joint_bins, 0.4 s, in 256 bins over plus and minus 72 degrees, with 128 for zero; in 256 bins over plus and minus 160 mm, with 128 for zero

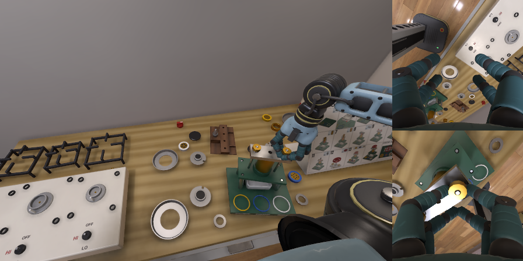R joints 67 118 -74 129 -80 80 -2, 275 -437 231, -1 8 -100, -97 -25 -1, 19, tips 18 -18 130, 19 18 130, -19 5 126, -19 -5 126. L joints 115 70 -75 130 -57 113 87, 303 240 424, 0 0 -100, 94 33 0, 49, tips 19 33 131, 19 -33 131, -19 -33 131, -19 33 131. Torso joints 792. Base. Head -29 46. Camera 122 -39 668, 61 -33 -72, -48 -88 0

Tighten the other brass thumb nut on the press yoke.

126 128 129 128 128 126 147 5 128 128 128 128 128 128 128 128 128 128 128 128 128 128 128 128 128 128 128 114 128 128 128 128 128 128 128 128 128 128 128 128 128 128 128 128 128 128
